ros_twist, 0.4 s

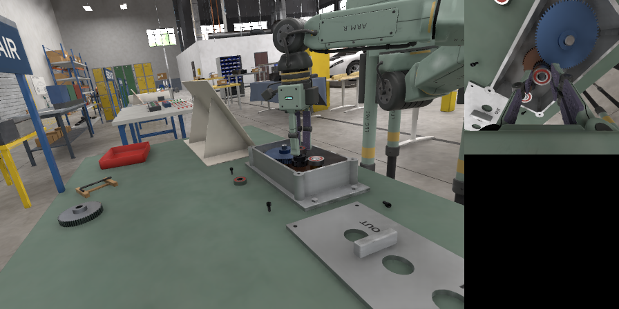R 565 -116 949, 0 0 -100, -97 -25 1, 33. Base. Camera 1068 248 1139, -60 -74 -30, -75 65 -12

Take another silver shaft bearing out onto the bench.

twist: {linear: {x: -0.001, y: 0.001, z: 0.010}, angular: {x: 0.01, y: 0.00, z: 1.90}}
gripper: {position: 0.000}
cmd_vel: {linear: {x: 0.000, y: 0.000}, angular: {z: 0.000}}
